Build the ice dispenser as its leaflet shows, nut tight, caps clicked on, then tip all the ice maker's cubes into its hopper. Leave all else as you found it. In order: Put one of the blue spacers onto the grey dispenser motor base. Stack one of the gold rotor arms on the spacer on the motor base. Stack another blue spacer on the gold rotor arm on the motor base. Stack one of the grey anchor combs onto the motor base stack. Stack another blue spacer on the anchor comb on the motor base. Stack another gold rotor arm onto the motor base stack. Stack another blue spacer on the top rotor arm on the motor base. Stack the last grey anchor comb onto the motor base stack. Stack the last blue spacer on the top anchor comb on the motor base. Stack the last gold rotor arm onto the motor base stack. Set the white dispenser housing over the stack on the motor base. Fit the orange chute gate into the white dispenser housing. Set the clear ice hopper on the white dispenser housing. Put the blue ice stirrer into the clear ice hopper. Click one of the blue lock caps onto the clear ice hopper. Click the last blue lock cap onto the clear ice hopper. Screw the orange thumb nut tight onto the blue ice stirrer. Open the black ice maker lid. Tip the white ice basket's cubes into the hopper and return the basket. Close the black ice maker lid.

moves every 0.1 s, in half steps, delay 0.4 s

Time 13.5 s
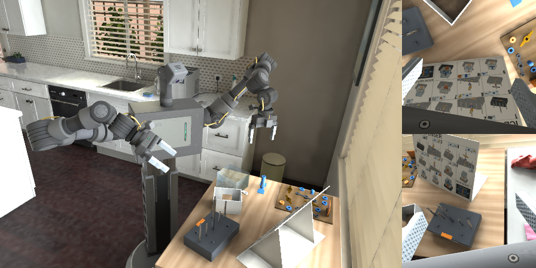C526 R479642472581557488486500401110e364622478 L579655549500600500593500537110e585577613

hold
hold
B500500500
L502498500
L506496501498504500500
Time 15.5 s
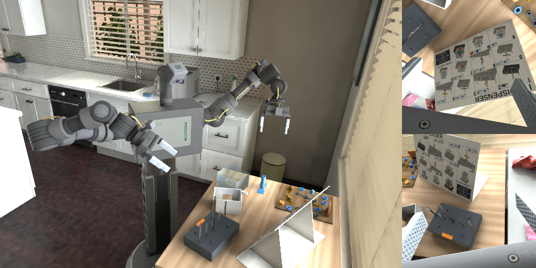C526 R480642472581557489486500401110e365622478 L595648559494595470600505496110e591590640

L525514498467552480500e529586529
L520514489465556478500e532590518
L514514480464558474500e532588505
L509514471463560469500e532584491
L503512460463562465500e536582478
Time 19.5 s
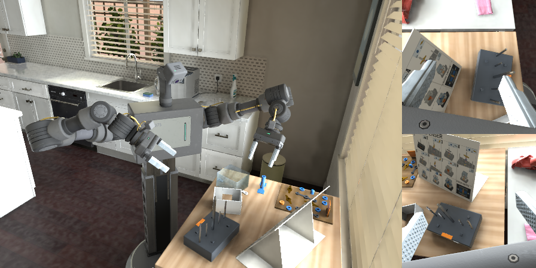C526 R479642471581557489486500401110e365622478 L565652489464581455422500563071e605610578

L555582556500506502500e524552571
L557584556498506502500e517546568
L559584559498504502500
L559584559498504502500
L557582558498504502500
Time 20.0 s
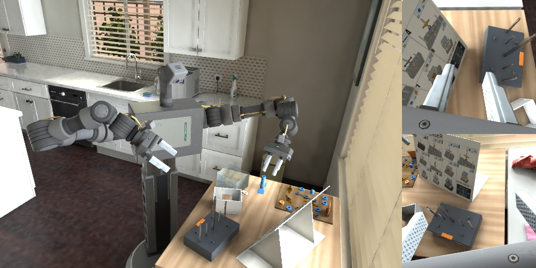C526 R479642472581557489486500401110e365622478 L582675505460579455425500566036e616630599

L557582558498504502500
L557582558497504504500
L557582556497504504500
L559584559500504502500
L559584559498504502500
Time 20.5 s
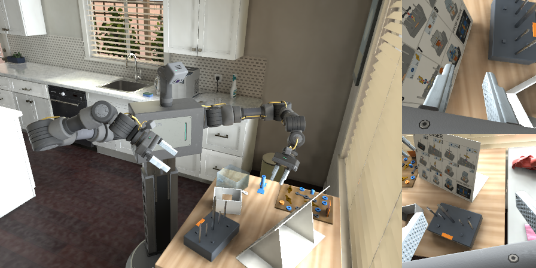C526 R480642472581557489486500401110e365622478 L597697520457578454428500569036e619641615

L557584558498504502500
L557582558498504502500
L557582556498504502500
L557582556498504502500
L557584556498504502500
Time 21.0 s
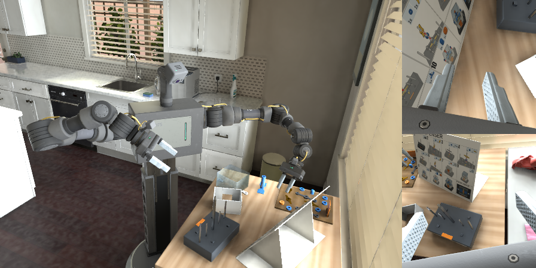C526 R480642472581558489486500401110e365622478 L611716534453576454430500571036e618648622

L557584556498504502500
L554578554498504500500
L534550536
hold
hold
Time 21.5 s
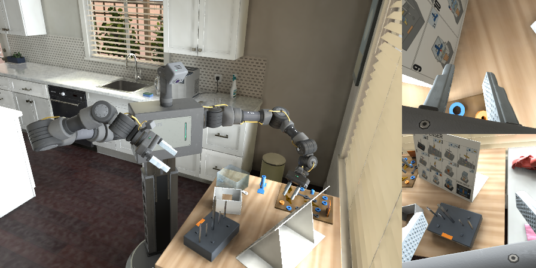C526 R480642472581558489486500401110e365622478 L627739550449573455433500574036e618654621

hold
hold
hold
hold
L500500498
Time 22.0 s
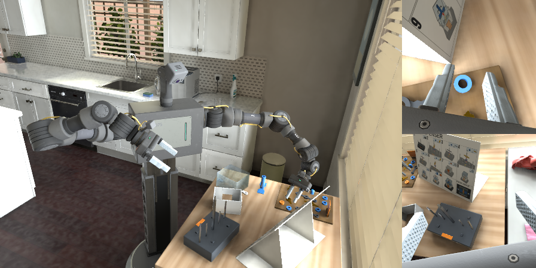C526 R480642472581557489486500401110e365622478 L631745554449573455434501575036e618657618

hold
hold
L500500500
hold
hold
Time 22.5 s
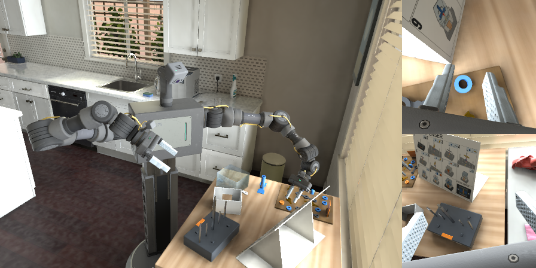C526 R480642472581558489486500401110e365622478 L631746554449573455434501575036e618657618

L496524497500500502500
L495548495
L497560495
L500552498
L500536500
L498518500
L500506500
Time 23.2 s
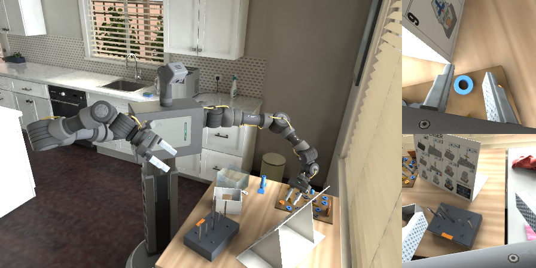C526 R480642472581557489486500401110e365622478 L631750554449573455434500575036e618659616

L500500500
hold
L500500500502500500485
hold
hold
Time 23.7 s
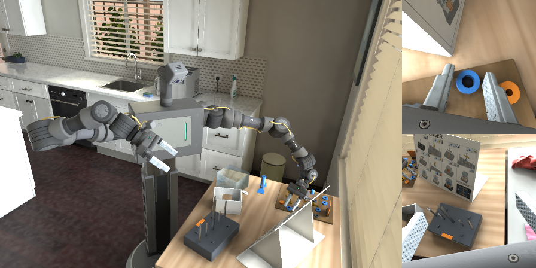C526 R480642472581558489486500401110e365622478 L631758553449573455434500575036e618664613

hold
hold
hold
L496494499500502500494
L478468488500506500500
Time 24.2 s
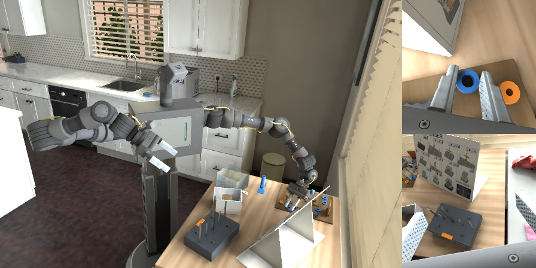C526 R480642472581558489486500401110e365622478 L631758553449573455434499575027e618664612

L455442476500510500500
L435434467500516500500e502454513
L422440460500522500500e500462498
L416446455500522500500e504470490
L414450455500522502500
L414452455500522502500
L414452455500522502500
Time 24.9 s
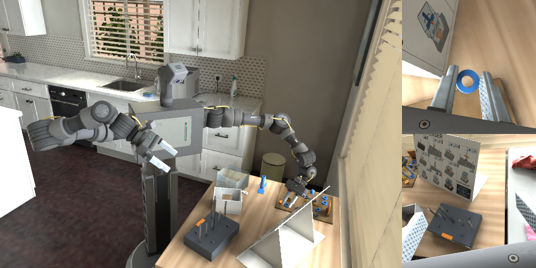C526 R480642472581558489486500401110e365622478 L623749549446573459439500579027e619658615

L412450455500522500500
L414450455500520500500
L417450453500520500500
L416450455500520502500
L416450455500520502500
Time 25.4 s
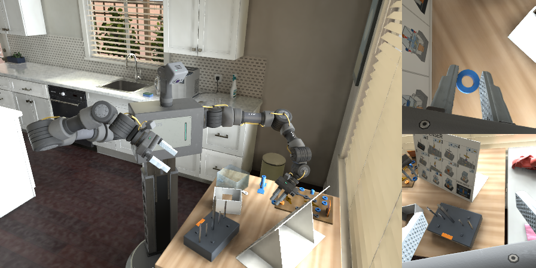C526 R480642472581558489486500401110e365622478 L601736538439573470455500590027e619652611

L416452457500520500500e490474439
L414450455500522500500
L416450455500520500500
L414450455500520502500
L416452455500520502500
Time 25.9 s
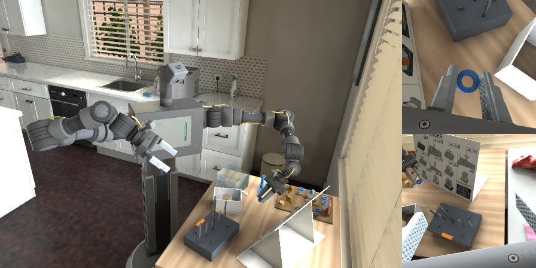C526 R480642472581558489486500401110e365622478 L578723525434573482474500596027e618646596

L416450455500520500500
L418450456500520500500
L418450456500520500500
L416450455500520502500e455466419
L416450455498520502500
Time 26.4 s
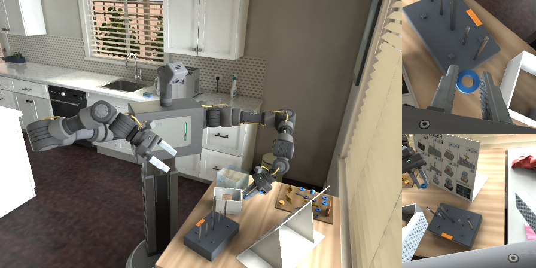C526 R480642472581558489486500401110e365622478 L558711515432573494490499599027e615641582

L422454458498520500500
L450470473500512500500
hold
L500500502500500502500
hold
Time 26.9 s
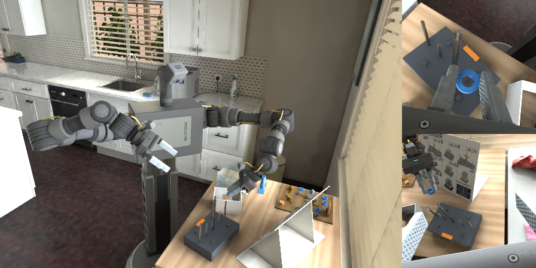C526 R480642472581558489486500401110e365622478 L537699503432573506508500600027e605633561

hold
hold
hold
L498500500
hold
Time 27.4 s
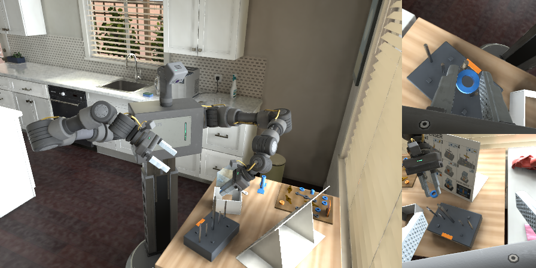C526 R480642472581558489486500401110e365622478 L531695500432573509514500599027e600631555

L500500500
hold
hold
hold
L486504502
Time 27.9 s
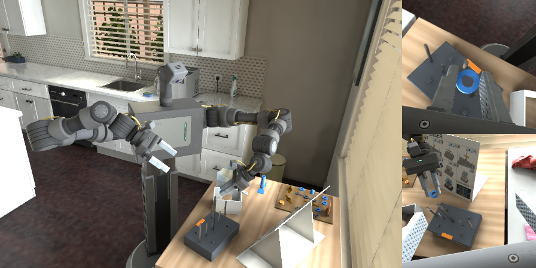C526 R480642472581557489486500401110e365622478 L530695500432573509514500599027e600631555

L471508501
L463510502
L465510500
L476512500
L486518500
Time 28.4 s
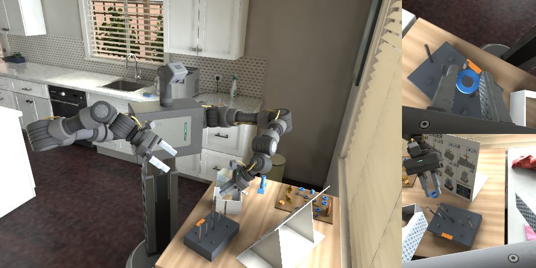C526 R480642472581557489486500401110e365622478 L529695500432573509514500599027e600631555

L496520501
L500524502
L500530500
L500538500
L500554500
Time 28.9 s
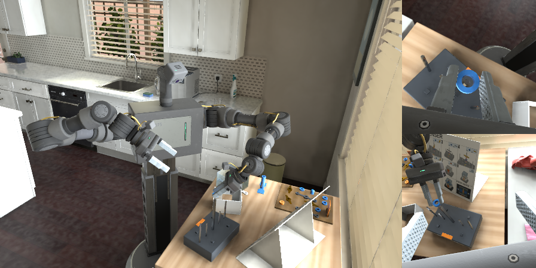C526 R480642472581557489486500401110e365622478 L522699500432573510514500599027e598635551

L500570500
L500578500
L502578500
L502578500
L500578502
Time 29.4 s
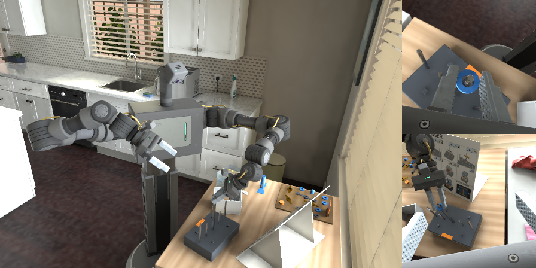C526 R480642472581557489486500401110e365622478 L522708500432573510514500599027e598640550

L500578500
L500578500
L502576500
L500570500
L500550500
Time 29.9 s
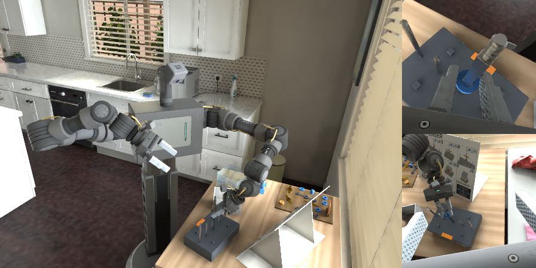C526 R480642472581558489486500401110e365622478 L522730500432573510514500599027e596654547

L500530502
L500510500
L500502502500500500510
L500500500500500500509
hold
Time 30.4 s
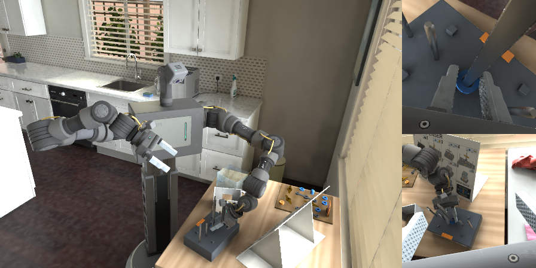C526 R480642472581558489486500401110e365622478 L522746500432573510514500599027e593662545

hold
hold
hold
hold
hold
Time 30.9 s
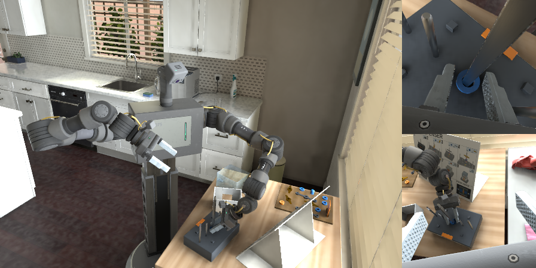C526 R480642472581558489486500401110e365622478 L522747500432573509514500599036e593663545

hold
L500498502
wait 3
L519460497500496500500
L539418495500492500500
L555396497500490500500
L559404508500490500500
L571428526500482500500e552450574
L580456544500474500500
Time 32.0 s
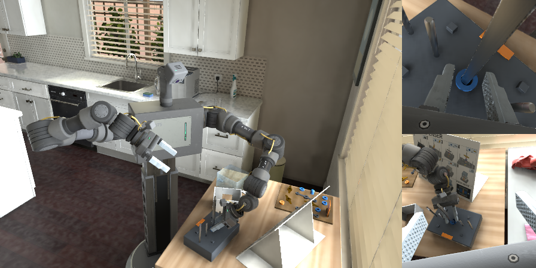C526 R480642471581557489486500401110e365622478 L525742500432573508512500599036e594662546

L585484559500470500500
L586502569500468500500
L585516575502468500500
L583520575502470500500
L583518573500470500500
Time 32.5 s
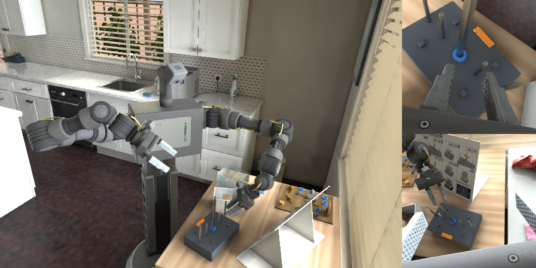C526 R479642472581557489486500401110e365622478 L542724506432573497496500600036e607648562

L581518573500470500500
L583518573500470500500
L585520575500470500500
L585520573500470500500
L583520573500470500500
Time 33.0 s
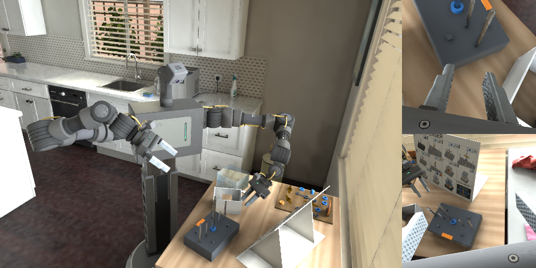C526 R480642472581557489486500401110e365622478 L564727524435573478468500595036e618651595

L583518573500468500500
L583518573500470500500
L585518575502470498500
L587520576502470498500
L587520576500468500500
